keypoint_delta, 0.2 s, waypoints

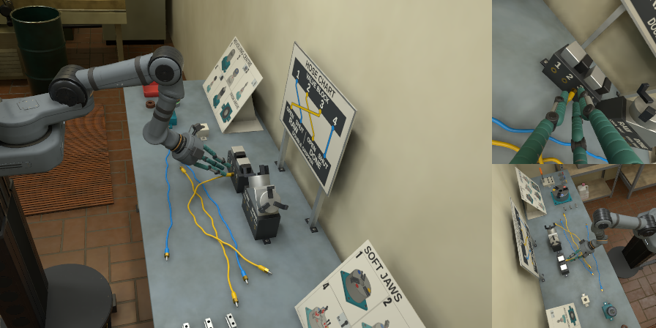R 22 948 1117, 76 61 21, 59 -79 16, 24. Base. Camera 1025, 7 63 77, 99 -11 0

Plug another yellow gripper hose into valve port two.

R486478488488506516488507524 B500500500
